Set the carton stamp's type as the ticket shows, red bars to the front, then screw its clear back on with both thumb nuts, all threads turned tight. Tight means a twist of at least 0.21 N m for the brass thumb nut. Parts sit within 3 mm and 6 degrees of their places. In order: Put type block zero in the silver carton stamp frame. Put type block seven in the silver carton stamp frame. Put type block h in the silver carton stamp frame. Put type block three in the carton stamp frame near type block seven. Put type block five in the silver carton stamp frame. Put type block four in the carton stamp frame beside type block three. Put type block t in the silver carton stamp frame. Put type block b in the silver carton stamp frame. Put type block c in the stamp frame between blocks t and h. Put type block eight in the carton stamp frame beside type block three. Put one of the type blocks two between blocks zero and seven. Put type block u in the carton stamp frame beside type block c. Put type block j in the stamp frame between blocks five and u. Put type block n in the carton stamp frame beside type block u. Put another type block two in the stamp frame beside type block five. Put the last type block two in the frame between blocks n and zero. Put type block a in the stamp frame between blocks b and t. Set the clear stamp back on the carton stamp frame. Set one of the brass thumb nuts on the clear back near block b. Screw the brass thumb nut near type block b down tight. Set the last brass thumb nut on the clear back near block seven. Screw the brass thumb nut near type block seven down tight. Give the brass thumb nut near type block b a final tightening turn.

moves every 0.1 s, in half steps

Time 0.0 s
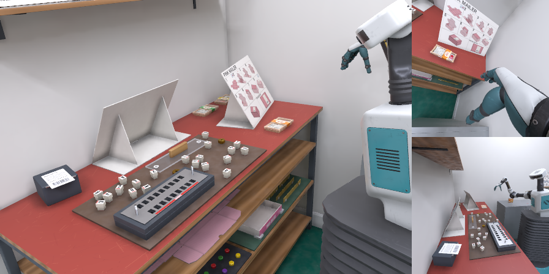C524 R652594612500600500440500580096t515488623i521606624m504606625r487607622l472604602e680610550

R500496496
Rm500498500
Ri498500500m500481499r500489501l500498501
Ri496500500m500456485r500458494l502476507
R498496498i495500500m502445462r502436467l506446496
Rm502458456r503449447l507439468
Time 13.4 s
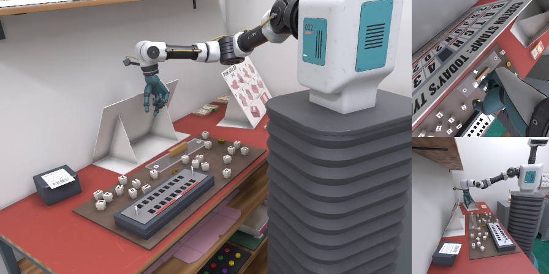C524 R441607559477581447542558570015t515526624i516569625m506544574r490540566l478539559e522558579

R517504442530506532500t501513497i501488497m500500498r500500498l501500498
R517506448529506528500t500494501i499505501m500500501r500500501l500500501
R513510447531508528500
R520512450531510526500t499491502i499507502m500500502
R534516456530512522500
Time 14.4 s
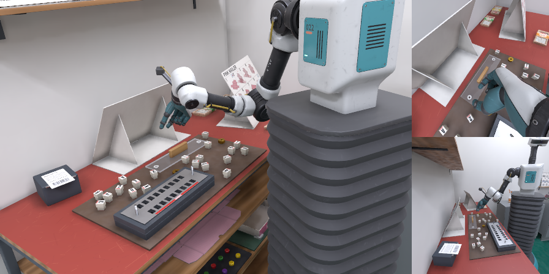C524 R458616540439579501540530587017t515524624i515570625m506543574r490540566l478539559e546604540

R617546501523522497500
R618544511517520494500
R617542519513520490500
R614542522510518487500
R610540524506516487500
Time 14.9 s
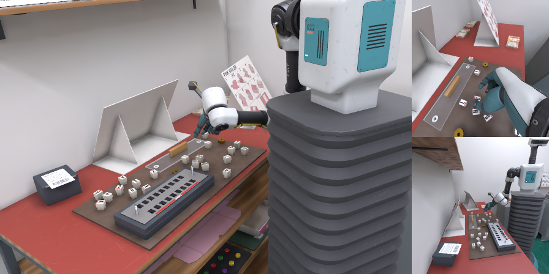C524 R489627544446581523556515582017t515524624i515570625m506543574r490540566l478539559e573607532

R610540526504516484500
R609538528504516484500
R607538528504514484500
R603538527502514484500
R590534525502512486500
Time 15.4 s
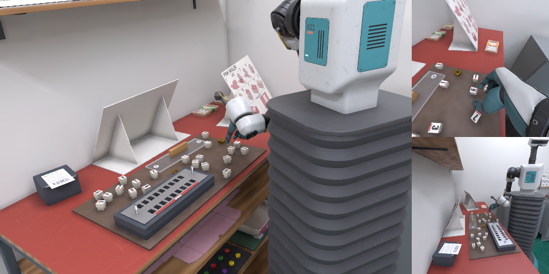C524 R518638551460586531567504574017t515524624i515570625m506543574r490540566l478539559e595599536

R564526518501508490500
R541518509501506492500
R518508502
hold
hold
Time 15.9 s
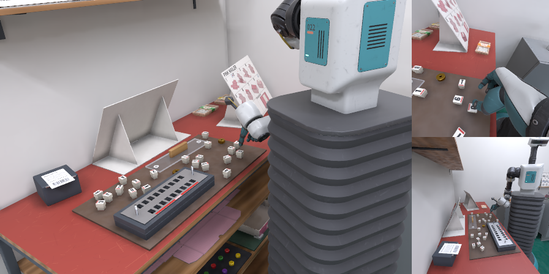C524 R528643554467588533571500571017t515524624i515570625m506543574r490540566l478539559e602595538

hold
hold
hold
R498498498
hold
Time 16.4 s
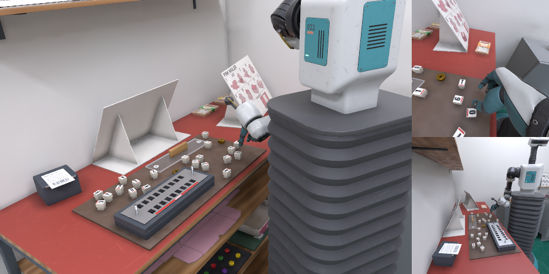C524 R528643555467588533571500571017t515524624i515570625m506543574r490540566l478539559e602595538

hold
R491494489495488493500
R482488482490476487500
R471488472486462482500
R466492467485456478500
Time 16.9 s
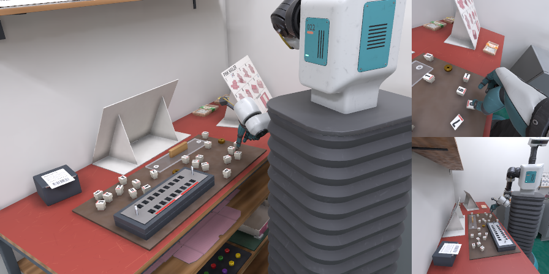C524 R524642550470593520556500583017t515524624i515570625m506543574r490540566l478539559e601595538

R473498472488462480500
R480500479494474485500
R489502489497486492500
R495500493
hold
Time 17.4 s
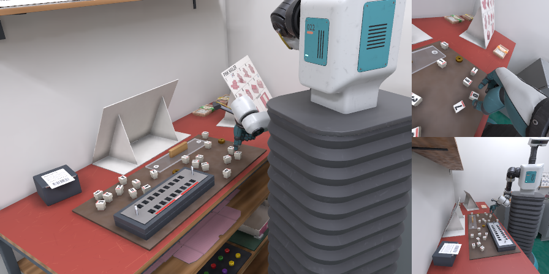C524 R521642547477597511541500591017t515524624i515570625m506543574r490540566l478539559e598597537

hold
hold
R496512501
R493528505500498500500
R494536503
R498534500500498500500t500505500i500494500
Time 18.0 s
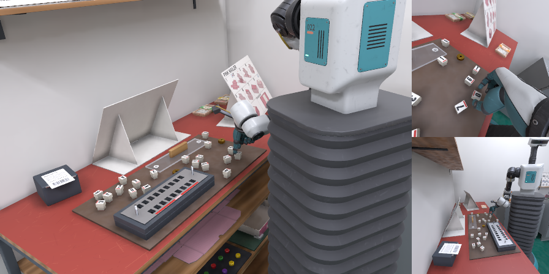C524 R520647548477597511540500591017t515524624i515570625m506543574r490540566l478539559e598597538

R500524498i500490500
R500514498t500505500i500495500
Rt500504500i500495500
R498500498t500504500
Rt500504500i500499500
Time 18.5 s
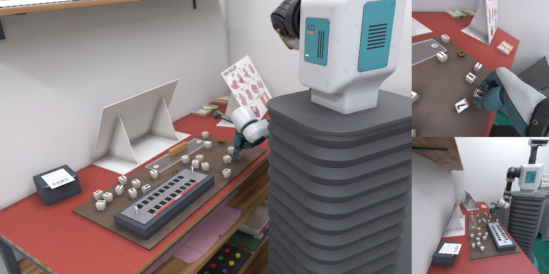C524 R520651548476597510540500592008t515530624i515562626m506543574r490540566l478539559e598597537

Rt500502500i501496499
Rt501506498i502490497m500500498r500500498l501500499
Rt501511496i502485495m500500497r500500497l501500497
Rt501513496i502485495m500500497
Rt501515495m500500497r500500497l501500497
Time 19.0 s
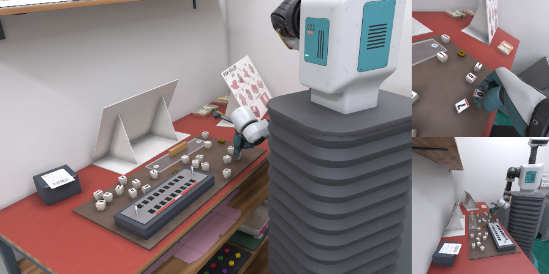C524 R520651548476597510540500592006t515531624i516560625m506544572r490540563l479540557e598597537

Rm500500497r500500497l501500498
R500488496m500500497l500500498
R500472496i502486495m500500497r500500497l500500498
R493452491500488500500
R480434479498470500500t502513496m500500497r500501497l500501498
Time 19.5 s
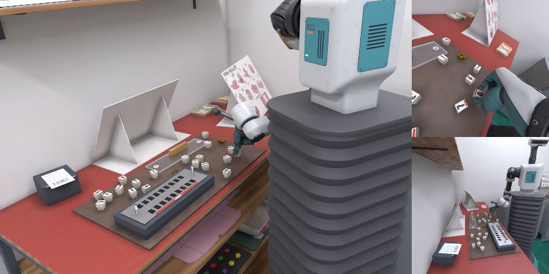C524 R519646547476597509537500593005t515532624i516560625m506544568r490540559l479540554e598597538

R468432464496446500500
R458442450496424500500t502514496m500500497r500501498l500501498
R451454443496410500500
R445460439496406500500
R443466438496404500500t501514496m500501498r499501499l500501499
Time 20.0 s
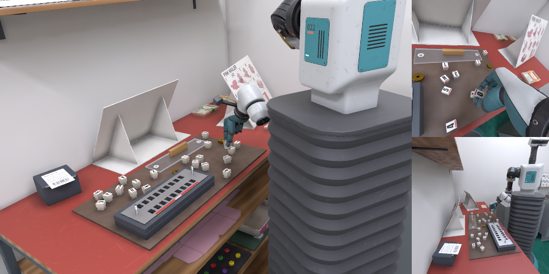C524 R509633535478597490472504596005t515531624i516560625m506544564r490541557l478541552e603594536

R442472436496404500500
R442478434498406498500
R442482432498406500500r500502499
R441486428498406500500
R441490426498406500500
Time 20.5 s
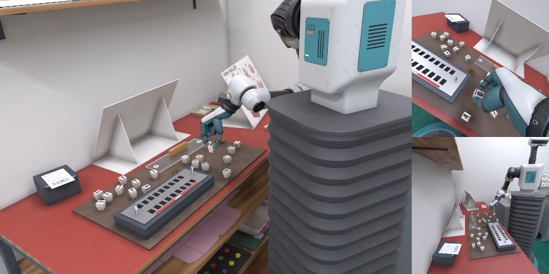C524 R494628518495597476410506543006t515531624i516560625m506545563r490543556l478542551e591592554

R441494426498408502500
R443500426498410502500
R443506422498408502500
R443510422498410504500
R443516424496414503500
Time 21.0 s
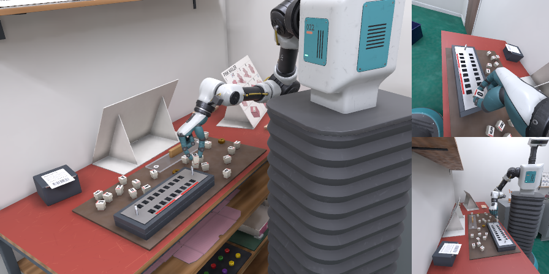C524 R480628500512597479407504463006t515531624i516560625m506545563r490543556l478542551e564593562

R445522427496418503500
R455532438494430501500
R468544454494448501500
R481542471496470500500
R492526485498486500500
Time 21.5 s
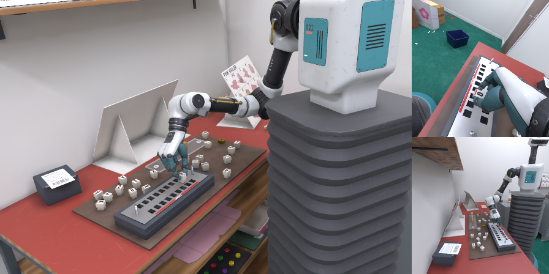C524 R470638487521597484439500421006t515531624i516560625m506545563r490543556l478542551e547602544

R499508494500494502500
R500500498
hold
R500498498
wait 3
R502498498
hold
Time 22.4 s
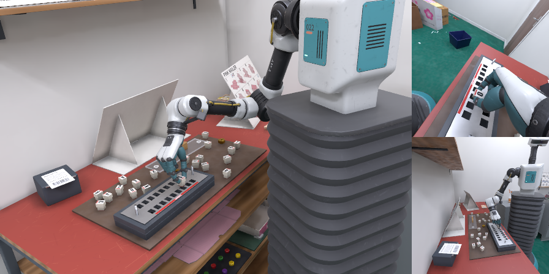C524 R470639487520597485441500419006t515531624i516560625m506545563r490543556l478542551e546603543

R502498498
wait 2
R502498498
R504498497504502497500
R507500493507502493500
R505502493
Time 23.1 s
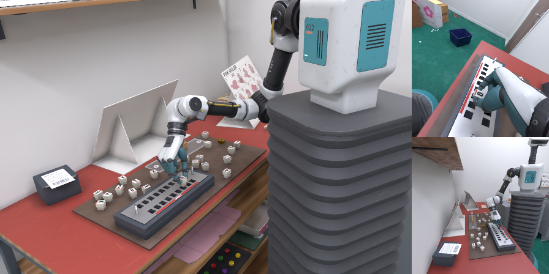C524 R471640486523596487440504420006t515531624i516560625m506545563r490543556l478542551e546603541

R503506494502502498500
R500508498
R502508498
R502508498
R502508498
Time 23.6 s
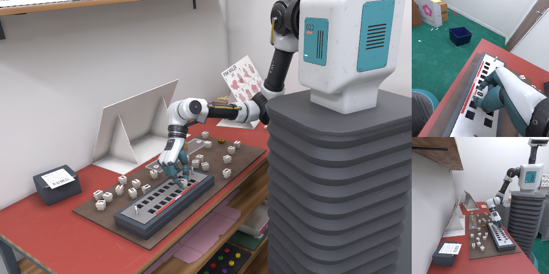C524 R471642486523596487440504420006t515531624i516560625m506545563r490543556l478542551e547604539

R500508498
R500508498
R500508498
R500506500t502511497i502489497
Rt501504499i501496499
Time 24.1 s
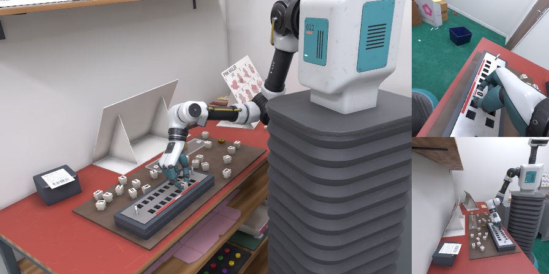C524 R471645486523596487440504420006t515531624i516560626m506545563r490543556l478542551e548604538

R500500498t500499500i500501500
Rt499497500i499503500
Rt500496500i499505500
Rt500497500
hold
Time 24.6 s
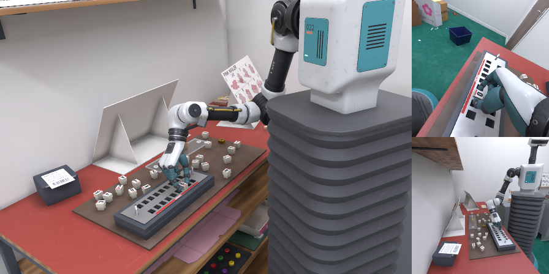C524 R471645486523596487440504420013t515527624i515565626m506545563r490543556l478542551e548605538

Ri500502500m500500502r500499502l500499501
Rm500499507r500498506l501498505
Ri500501500m500499505r500498504l500498504
Rm500499507r500498507l501499506
Rm500500505
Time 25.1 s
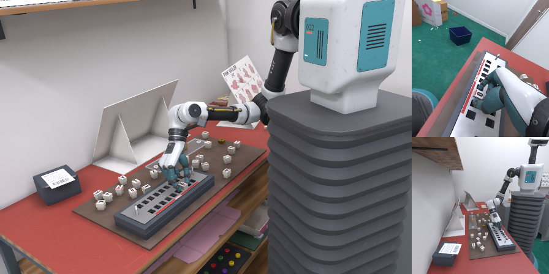C524 R471645486523596487440504420014t515526624i515567626m507543570r490540563l478539557e548605538

Rm500500505r500499505l501499504
Rr500500502l500500502
R502486498l500500501
R502468498m500500501
R500458500
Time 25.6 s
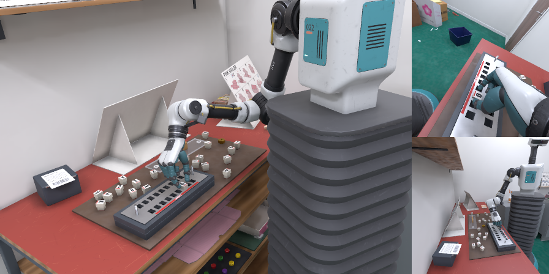C524 R471641486523596487440504420014t515526624i515567626m507543574r490540566l478539559e547604539

R500456498
R500468498
hold
R500494498
hold
hold
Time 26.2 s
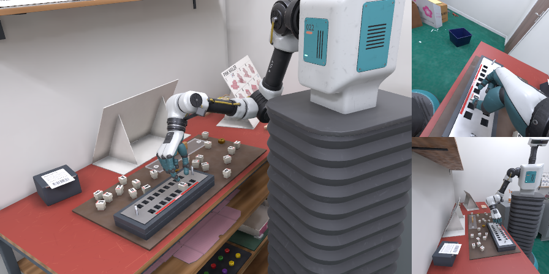C524 R471636486523596487440504420014t515526624i515567626m507543574r490540566l478539559e546603541

B499501500
B495506497
R502498498 B487515491
B480525486
B475531483
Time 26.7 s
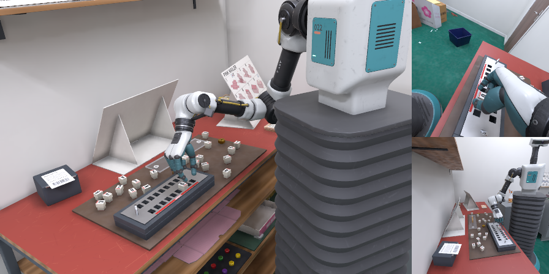C524 R479636485523596487437504422014t515526624i515567626m507543574r490540566l478539559e554603538

B475531483
B479526486
B487516491
hold
hold
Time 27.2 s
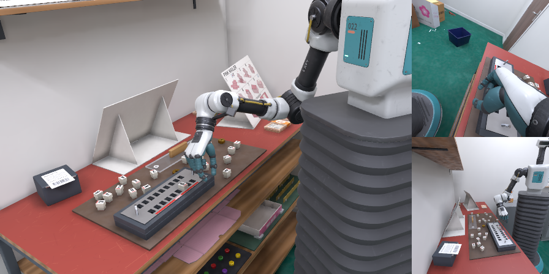C524 R492636482522597486435504424014t515526624i515567626m507543574r490540566l478539559e569603533

hold
hold
hold
hold
hold
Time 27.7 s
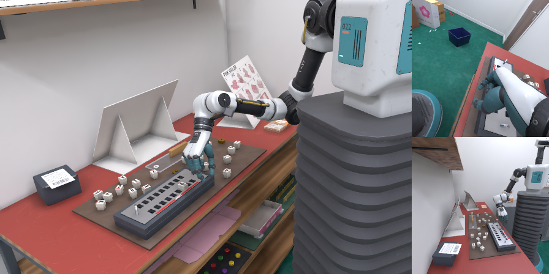C524 R491636482522596486435504424014t515526624i515567626m507543574r490540566l478539559e569603533

hold
hold
R505498523500484500500t500498500i500503500
R516496550500468500500
R524500584498450502500i500502500
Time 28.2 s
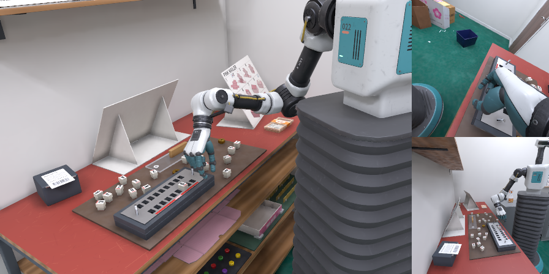C524 R493636489524597490447504415017t515525624i515570626m507543574r490540566l478539559e567599541

R529504604498438502500t500499500
R530506613498430500500
R530508613498428500500
R530510613496430500500
R530510613496430498500
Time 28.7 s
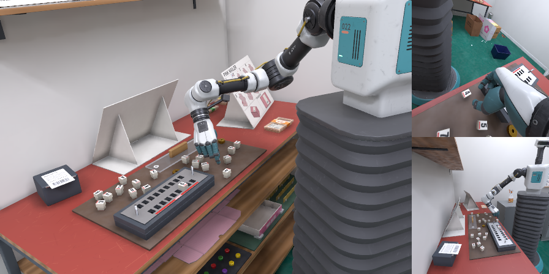C524 R501639519525597503505502400017t515524624i515570626m507543574r490540566l478539559e561581562

R530510611498430498500
R530512600498436498500
R524512578498450498500
R518510553500466498500
R509506525502482500500
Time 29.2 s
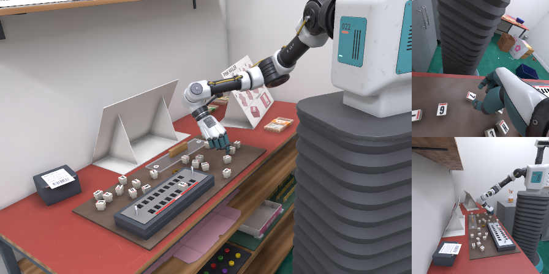C524 R507642540523597512547500412017t515524624i515570626m507543574r490540566l478539559e558578563

R505502511502492500500
hold
hold
hold
R508512503500498500500
R513526506500496500500
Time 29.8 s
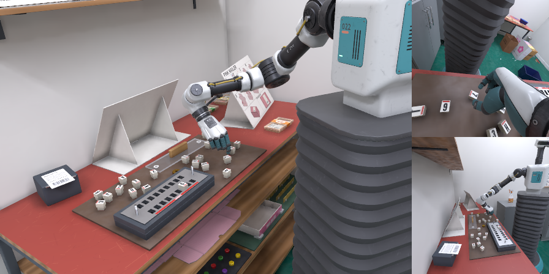C524 R508644541522597513549500413017t515524624i515570626m507543574r490540566l478539559e558579563

R514534504500496500500
R506532499t500505500i500494500
R500524498500498500500t500510500
R500514498t500504500i500494500
R500504498t500504500i500494500
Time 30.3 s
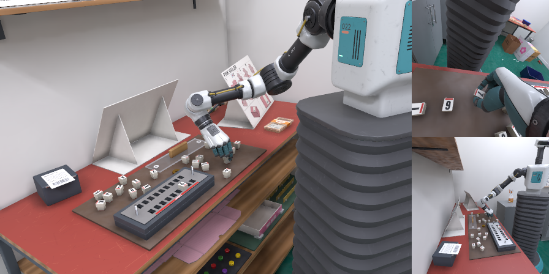C524 R509651542522597513551500414008t515531624i515564626m507543574r490540566l478539559e559584558

Rt500499500i500497499
Rt501505499i501493498m500500499r500500499l500500499
Rt501511497i502489496m500500497r500500497l501500497
R500498498t501515496i502487496
Ri502488496m500500497r500500497
